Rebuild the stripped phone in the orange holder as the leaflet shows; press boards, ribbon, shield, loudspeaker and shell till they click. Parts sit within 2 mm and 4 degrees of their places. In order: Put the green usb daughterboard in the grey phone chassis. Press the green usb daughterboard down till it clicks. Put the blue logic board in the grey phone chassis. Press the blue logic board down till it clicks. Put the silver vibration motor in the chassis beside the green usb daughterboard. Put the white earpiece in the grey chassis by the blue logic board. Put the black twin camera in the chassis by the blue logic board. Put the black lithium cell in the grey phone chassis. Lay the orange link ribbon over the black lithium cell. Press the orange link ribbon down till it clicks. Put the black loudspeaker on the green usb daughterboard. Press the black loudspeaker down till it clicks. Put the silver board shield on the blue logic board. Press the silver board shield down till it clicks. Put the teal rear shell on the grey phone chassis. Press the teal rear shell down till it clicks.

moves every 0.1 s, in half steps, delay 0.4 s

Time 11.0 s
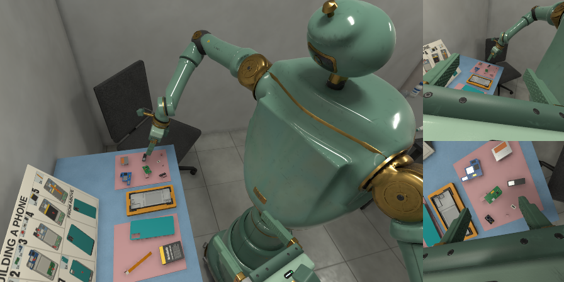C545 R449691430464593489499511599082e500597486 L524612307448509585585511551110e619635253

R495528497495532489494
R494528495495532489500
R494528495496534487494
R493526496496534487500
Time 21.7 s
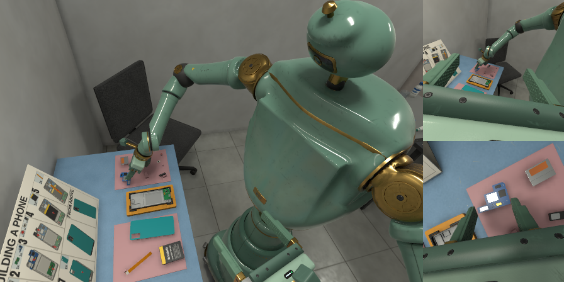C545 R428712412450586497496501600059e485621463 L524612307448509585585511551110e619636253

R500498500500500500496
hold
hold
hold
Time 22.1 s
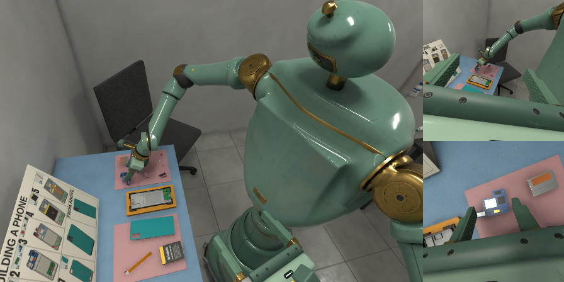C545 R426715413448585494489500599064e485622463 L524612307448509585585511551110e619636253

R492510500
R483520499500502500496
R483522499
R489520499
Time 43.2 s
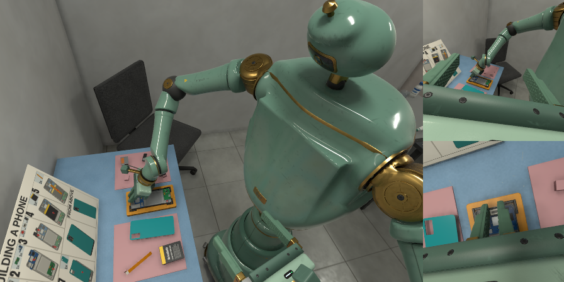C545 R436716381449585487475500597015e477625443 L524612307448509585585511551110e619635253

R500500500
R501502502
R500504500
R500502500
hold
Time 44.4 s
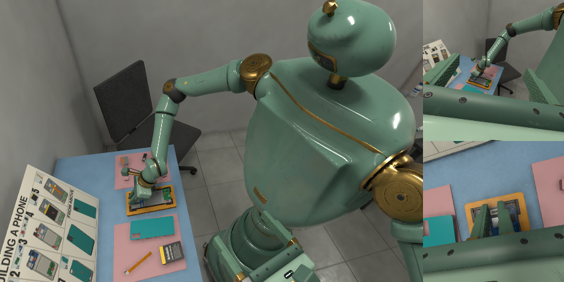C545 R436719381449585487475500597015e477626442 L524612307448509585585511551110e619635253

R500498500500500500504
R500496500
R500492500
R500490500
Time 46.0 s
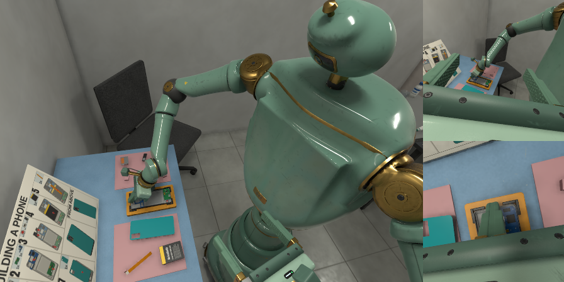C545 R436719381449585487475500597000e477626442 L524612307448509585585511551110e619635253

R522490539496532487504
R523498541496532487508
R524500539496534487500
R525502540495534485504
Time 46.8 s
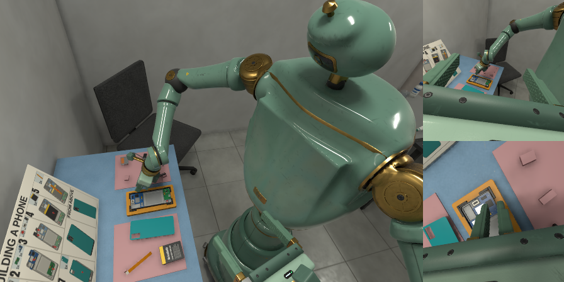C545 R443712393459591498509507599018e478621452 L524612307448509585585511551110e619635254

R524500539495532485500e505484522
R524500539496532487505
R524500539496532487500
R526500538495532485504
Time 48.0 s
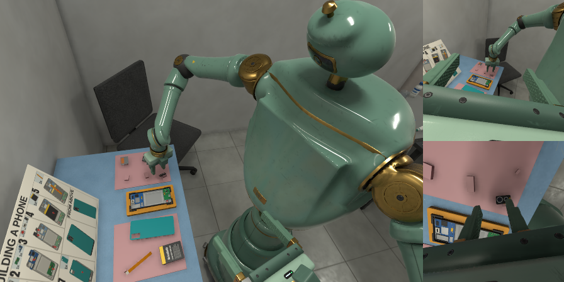C545 R459713417492600504576504565041e485614467 L524612307448509585585511551110e619636253

hold
R500500500500500500497
hold
hold
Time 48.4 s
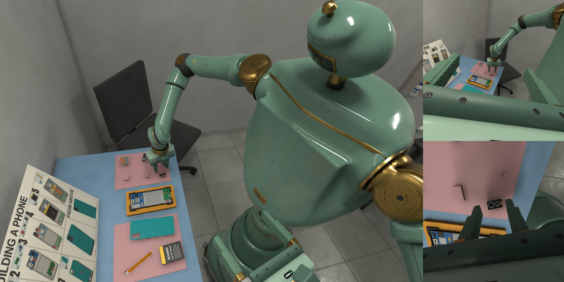C545 R461715420496600504582501558043e486614469 L524612307448509585585511551110e619636253

hold
R500512500498498494497
R498524501495496489496
R500528500493498490500
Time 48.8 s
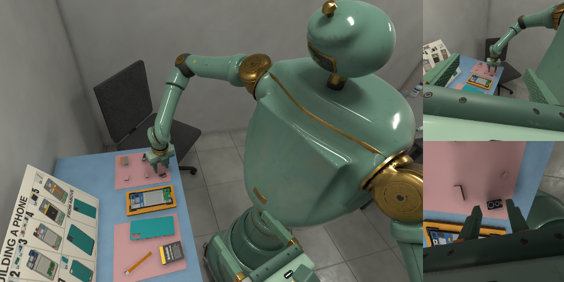C545 R461715420496600503582501558042e486614469 L524612307448509585585511551110e619636253

R500524500496498493500
R501518502
R502514499
hold
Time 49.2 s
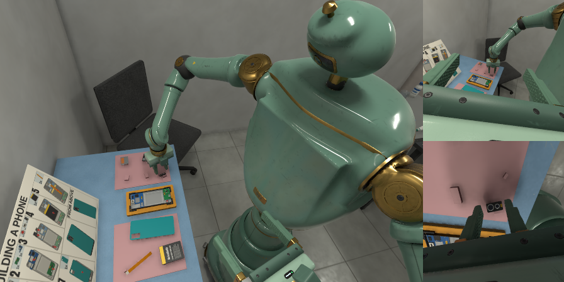C545 R461719420502600501581498559038e485615468 L524612307448509585585511551110e619636253

hold
hold
hold
R501500502500500500487
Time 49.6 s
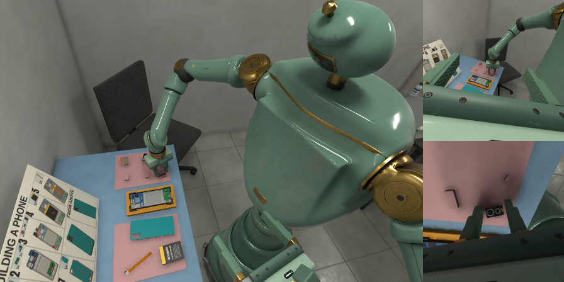C545 R461723420504600500580497560038e485618466 L524612307448509585585511551110e619636253

hold
hold
R500500500
hold
hold
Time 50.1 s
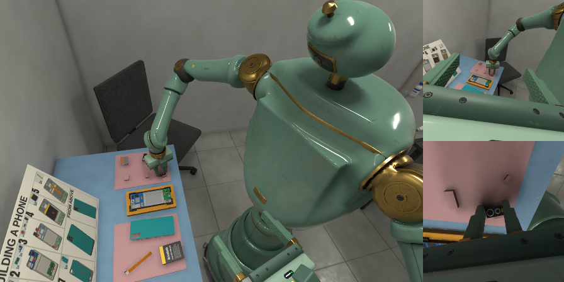C545 R461723420504600500580497560030e485618466 L524612307448509585585511551110e619636253

R500480500
R499462498
R492456481505504503500
R482462462514510506500
R474478441522514510500
R468492430525516513500e458522417
R468500428526518515500e460524403
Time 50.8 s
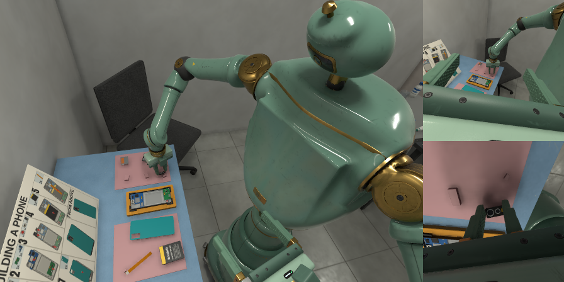C545 R461719420503600500580497560030e485616467 L524612307448509585585511551110e619636253

R468500430526518515500e467524397
R468500430526516515500
R468498428526516515500
R467498426526516515500
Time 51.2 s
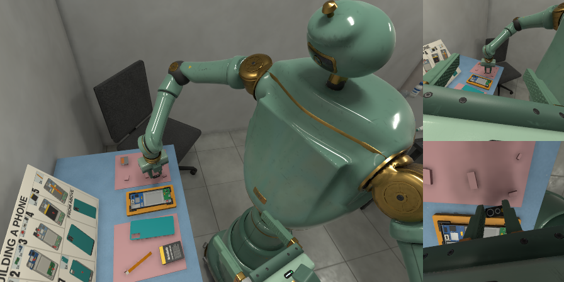C545 R456713409498599514586495551030e479618457 L524612307448509585585511551110e619636253

R468498428526516515500
R474504435523516514500
R479510446518514511500
R488516468511506507500
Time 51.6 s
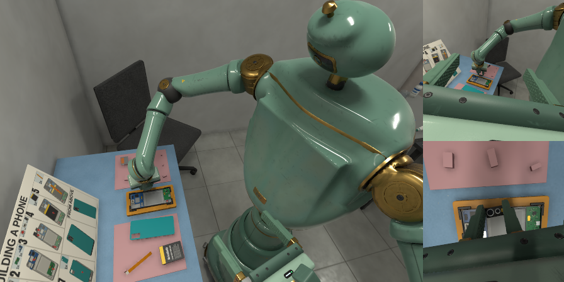C545 R449714394491594533592496538030e473623433 L524612307448509585585511551110e619636253

R496518489
R500512500501500502500
hold
hold
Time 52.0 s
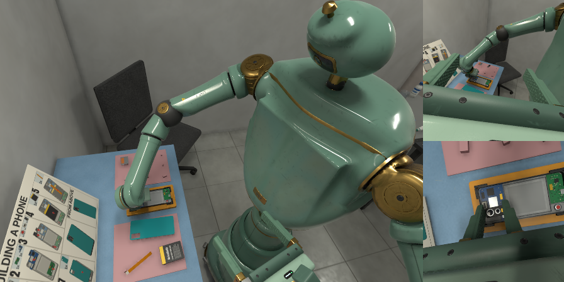C545 R443714380488586550597499526030e476628407 L524612307448509585585511551110e619636253

R501500502
hold
hold
R500504500
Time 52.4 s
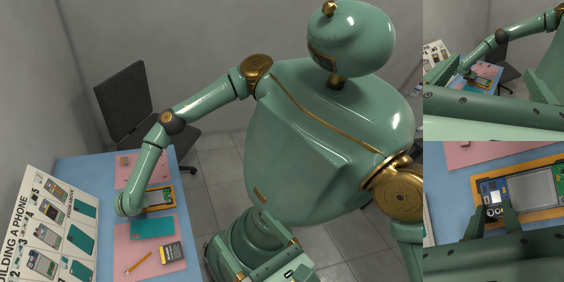C545 R442717378487585552597500525030e479630403 L524612307448509585585511551110e619636253

R500506500
R502506499
hold
R501500502
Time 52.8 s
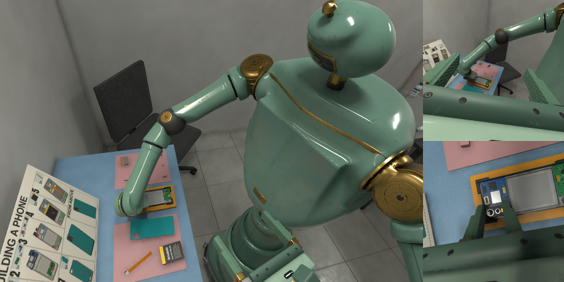C545 R442717378487585552597500525030e479630403 L524612307448509585585511551110e619636253

hold
hold
R500500500
hold
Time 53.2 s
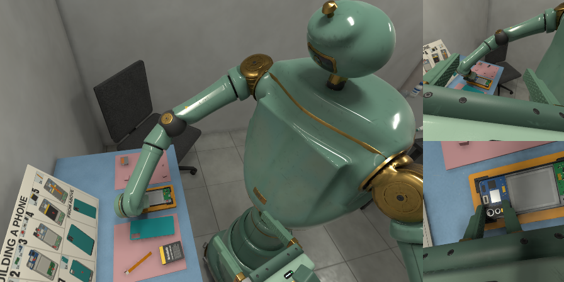C545 R442718378487585552597500525030e479631402 L524612307448509585585511551110e619636253

hold
hold
hold
hold
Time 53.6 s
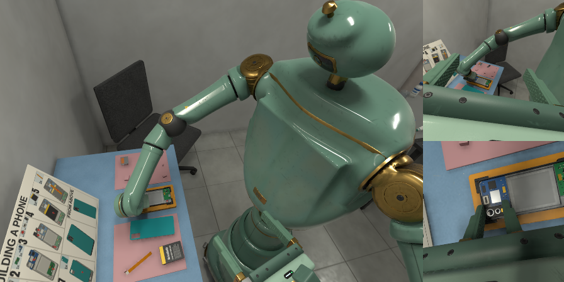C545 R442718378487585552597500525030e479631402 L524612307448509585585511551110e619636253

R500500500500500500514
R500500500500500500504
R500496500
R500490500
R501490502
R503494503
R506500505500500500467
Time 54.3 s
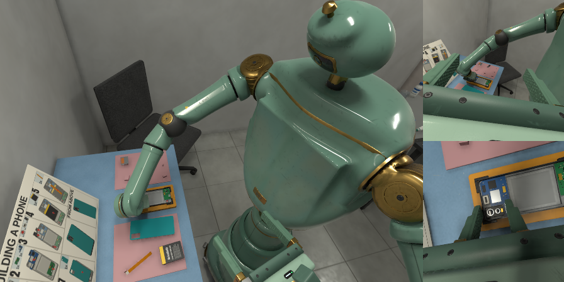C545 R442718378487585552597500525033e479631402 L524612307448509585585511551110e619636253

R505504503
R502506501
R500506500
R499506498
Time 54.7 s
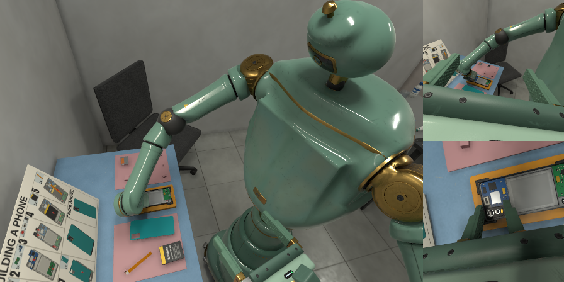C545 R442717379487585551597500525020e478630403 L524612307448509585585511551110e619636253

hold
hold
hold
R505478496498500499514
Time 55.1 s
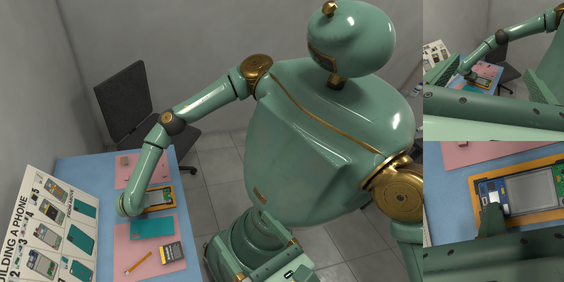C545 R443718379487585552597500525000e479631403 L524612307448509585585511551110e619636253

R513460488496500499519
R534466462486498496500
R558484436477498492518e490482507
R570494422472498492500
R575498416472496492517
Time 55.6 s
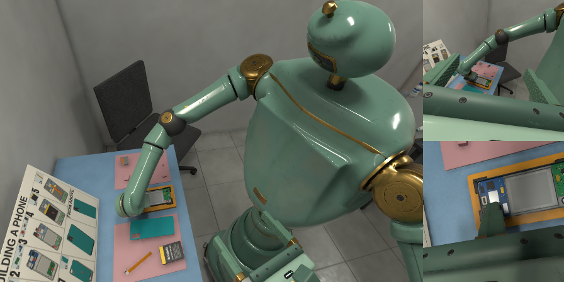C545 R443717378487585551597500525000e478630404 L524612307448509585585511551110e619636253

R577498416472496490500
R575498416472496490518
R575500416472498490500
R573498417472498490515
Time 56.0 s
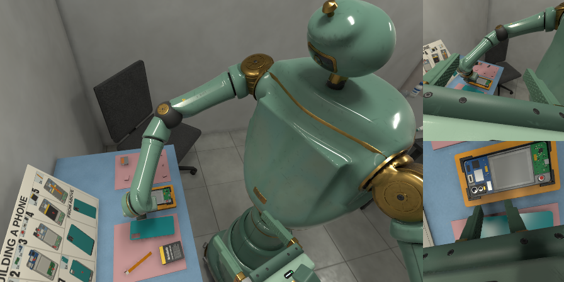C545 R454712366489592538596500527037e476626406 L524612307448509585585511551110e619635253

R570496422472496492500
R561500433475496493500
R542508454482498495500
R522516477491500497500
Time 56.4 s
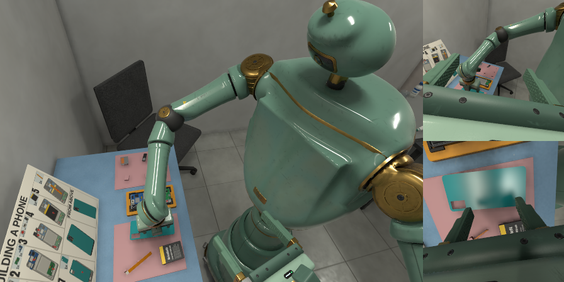C545 R470712348495598518595500530072e477628404 L524612307448509585585511551110e619635253

R508512491
R501504498498500501506
hold
R501500502500500500496
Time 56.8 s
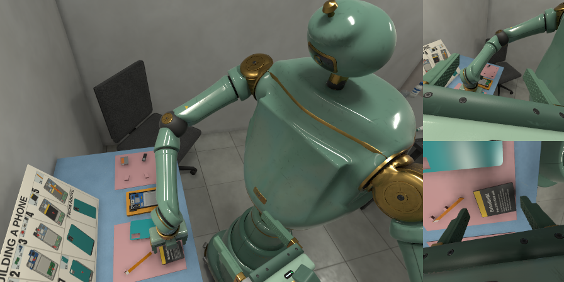C545 R482712334499600501595500532088e480632401 L524612307448509585585511551110e619635253

hold
hold
R499512502
R499524502500498500496
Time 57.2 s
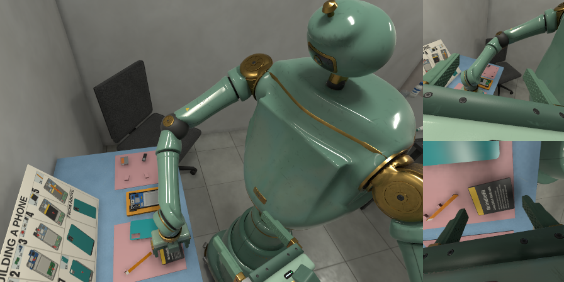C545 R483714332500600499595500532094e481633400 L524612307448509585585511551110e619635253

R499528502
R499524502
R500518500
R502514499
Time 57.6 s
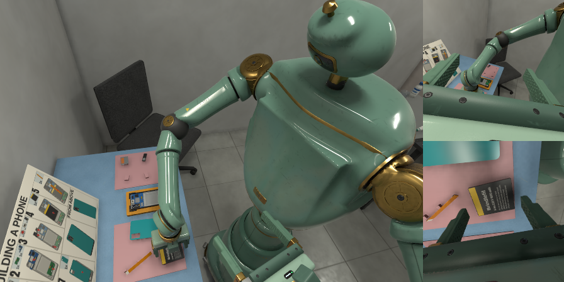C545 R483715333500600499595500532090e482634400 L524612307448509585585511551110e619635253

hold
hold
hold
R500500500500500500488
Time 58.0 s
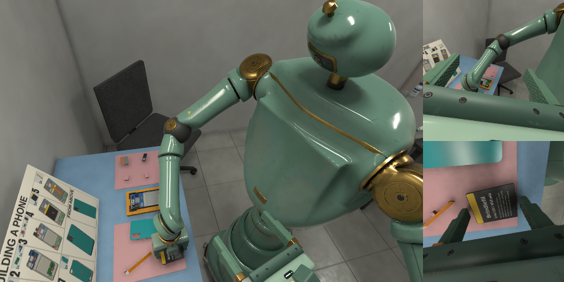C545 R483721333500600499594500533086e484636399 L524612307448509585585511551110e619635253

hold
hold
hold
hold
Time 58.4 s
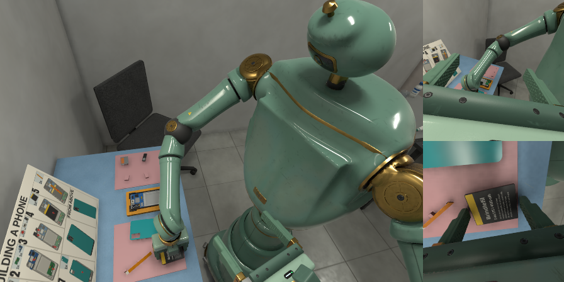C545 R483722333500600499595500533086e484637399 L524612307448509585585511551110e619635253

hold
R501478502
R497460509
R482462537500502500500e468474539
R470476566
R463488584499502498500
R458496590499504498500
